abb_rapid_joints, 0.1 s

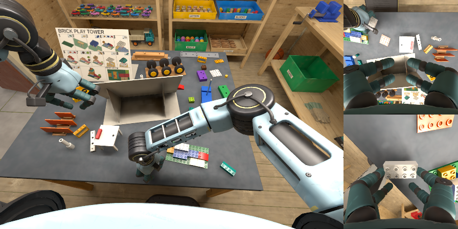R joints 78 -10 -117 92 -100 69 -42, 260 95 849, -5 -7 -100, 85 -53 0, 59, tips 18 -38 131, 19 37 131, -19 26 130, -19 -26 130. L joints 80 78 -61 128 -80 104 142, 363 289 1132, 1 -2 -100, -2 100 -2, 21, tips 19 19 109, 19 -19 109, -19 -19 109, -19 19 109. Torso joints 778. Base. Head 4 56. Camera 124 8 1466, 56 4 -83, 7 -100 0
T_ROB_R: MoveAbsJ [77.9,-10.5,-117.1,91.6,-99.9,69.1,-41.9], vmax, fine, tool0;
T_ROB_R: g_MoveTo 58.6;
T_ROB_R: Set_thumb [18.4,-37.6,130.8];
T_ROB_R: Set_index [18.6,37.2,131.0];
T_ROB_R: Set_middle [-18.6,25.8,129.8];
T_ROB_R: Set_ring [-18.6,-25.6,129.6];
T_ROB_L: MoveAbsJ [79.6,78.3,-61.1,128.1,-79.7,104.4,142.0], vmax, fine, tool0;
T_ROB_L: g_MoveTo 21.0;
T_ROB_L: Set_thumb [18.7,18.6,109.2];
T_ROB_L: Set_index [18.6,-18.6,109.1];
T_ROB_L: Set_middle [-18.6,-19.0,108.8];
T_ROB_L: Set_ring [-18.6,18.7,108.9];
Set_torso [778.4];
Set_base [0.0,0.0,0.0];
Set_head [4.1,56.0];

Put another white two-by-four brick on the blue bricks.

T_ROB_R: MoveAbsJ [81.8,-5.5,-111.9,98.3,-97.1,72.3,-23.8], vmax, fine, tool0;
T_ROB_R: g_MoveTo 43.3;
T_ROB_R: Set_thumb [18.4,-27.6,129.8];
T_ROB_R: Set_index [18.6,23.2,128.9];
T_ROB_R: Set_middle [-18.6,23.8,129.8];
T_ROB_R: Set_ring [-18.6,-23.6,129.6];
T_ROB_L: MoveAbsJ [79.6,78.2,-61.1,128.0,-79.7,104.5,142.1], vmax, fine, tool0;
T_ROB_L: g_MoveTo 21.3;
T_ROB_L: Set_thumb [18.7,18.7,109.3];
T_ROB_L: Set_index [18.6,-18.9,108.7];
T_ROB_L: Set_middle [-18.6,-19.2,108.9];
T_ROB_L: Set_ring [-18.6,18.7,108.6];
Set_base [0.1,0.0,0.0];
